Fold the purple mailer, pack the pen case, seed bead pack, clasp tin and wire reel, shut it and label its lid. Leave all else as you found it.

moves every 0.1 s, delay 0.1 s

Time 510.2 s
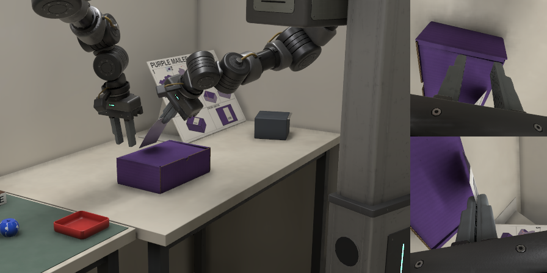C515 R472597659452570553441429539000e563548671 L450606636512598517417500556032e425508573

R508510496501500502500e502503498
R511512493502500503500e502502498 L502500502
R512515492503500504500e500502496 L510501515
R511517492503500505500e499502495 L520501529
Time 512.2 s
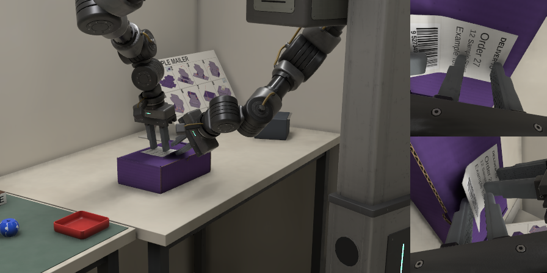C515 R481614654443556559452418532016e565554662 L469618665512598517417500556032e441519603

R512493492e498498502
R524485487e492492507
R529479491497500495500 L500496499
R526475499494500490500 L501491498
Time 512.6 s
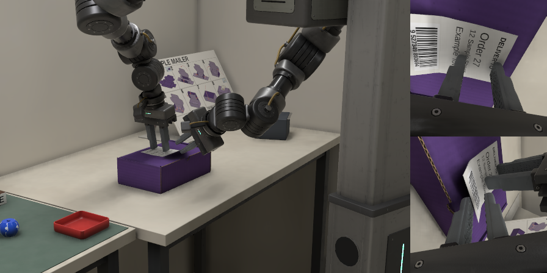C515 R487610650443557559452418532016e562551665 L469618664512598518417500556032e441519603

R525471506492500487500 L509488494
R525469509491501486500 L518491489
R525467510490501486500e508484536 L524497484
R523468509491500486500 L524502484
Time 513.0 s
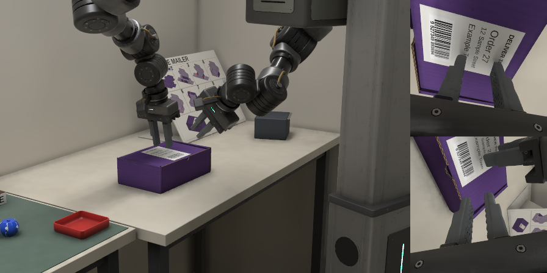C515 R497599652454573551438433541016e561542680 L474614661512598518417500556032e439518601

R515479507494500491500 L516507489
R506491504 L506510496
L500510500
R499500500 L499508500
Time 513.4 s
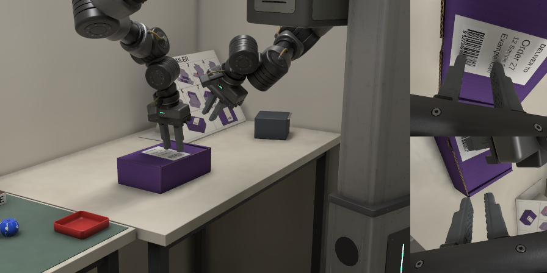C515 R503592654462581545432442545016e564541685 L479617658511598518417500556032e440521600

L500504500
L500499499
L499485497e493489498
L496470494e487479496
